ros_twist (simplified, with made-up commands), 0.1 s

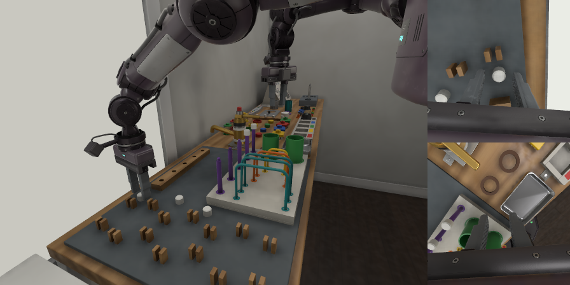R 406 -306 190, 1 0 -100, -70 -71 0, 30. L 650 151 34, 0 0 -100, 97 -25 0, 40. Base. Camera 249 496 327, 44 -83 -33, -89 -45 -5

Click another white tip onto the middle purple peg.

right_twist: {linear: {x: 0.000, y: 0.000, z: 0.000}, angular: {x: 0.00, y: 0.00, z: 0.00}}
right_gripper: {position: 0.030}
left_twist: {linear: {x: -0.002, y: 0.002, z: -0.042}, angular: {x: 0.00, y: 0.00, z: 0.00}}
left_gripper: {position: 0.000}
cmd_vel: {linear: {x: 0.000, y: 0.000}, angular: {z: 0.00}}
